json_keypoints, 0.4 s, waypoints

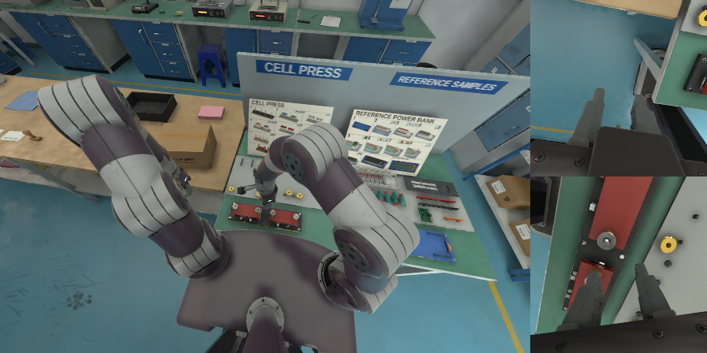R 311 63 942, 0 0 -100, 86 51 0, 40. L 281 393 992, 0 0 -100, -3 -100 0, 35. Base. Camera 9 13 1639, 52 9 -85, 16 -99 0
{"right": {"points": [310.9, 62.9, 1062.5, 285.2, 48.1, 942.4, 336.5, 78.9, 942.5]}, "left": {"points": [280.3, 392.2, 1111.9, 280.0, 365.3, 991.8, 281.4, 420.1, 992.0]}, "base": [0.0, 0.0, 0.000]}

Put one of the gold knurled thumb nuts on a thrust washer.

{"right": {"points": [344.3, 32.4, 1052.5, 338.1, 3.4, 932.4, 351.2, 61.8, 932.6]}, "left": {"points": [280.8, 392.0, 1111.9, 280.4, 365.2, 991.7, 281.8, 419.9, 992.0]}, "base": [0.4, -0.3, 0.001]}
